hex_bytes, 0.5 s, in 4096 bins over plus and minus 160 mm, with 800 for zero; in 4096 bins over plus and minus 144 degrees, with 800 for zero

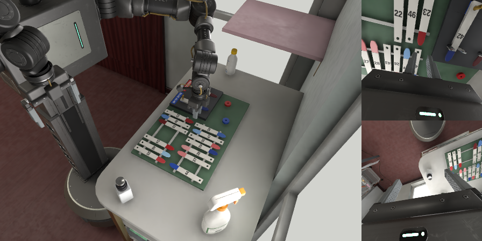R -337 548 487, 0 100 0, 63 0 78, 110. L 91 867 761, 0 100 0, 50 0 87, 25. Base. Camera 952, 2 77 64, 100 -2 0

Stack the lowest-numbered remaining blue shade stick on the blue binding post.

8008008008008008000004B13528DD7FF804806C53800800800
